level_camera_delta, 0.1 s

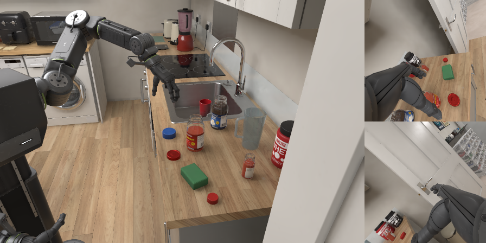R -255 539 383, 81 0 59, 59 0 -81, 81, tips 12 -31 89, 18 110 90, 3 111 91, -11 111 88, -26 106 69. L -68 402 857, -1 100 0, -86 -1 52, 81, tips 13 7 104, 20 -85 106, 5 -88 105, -8 -34 55, -18 -33 50. Camera 680, 0 51 86, 100 0 0

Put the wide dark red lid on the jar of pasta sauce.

R500500500t500500500i500500501m500500500l500499500 L510564498500481499500t500501499i500499499m500501500r500500501l501500500
